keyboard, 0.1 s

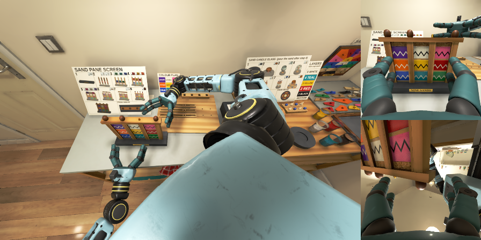R -109 423 310, -51 9 -86, 86 0 -51, 112, tips 19 -67 131, 19 67 131, -19 66 131, -19 -66 131. L -224 510 197, 1 -8 100, 100 0 -1, 110, tips 19 63 131, 19 -63 131, -19 -63 131, -19 63 131. Base. Head -49 55. Camera 659, 0 82 57, 100 0 0

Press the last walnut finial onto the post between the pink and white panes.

R> d2 r1 w3 L> x1
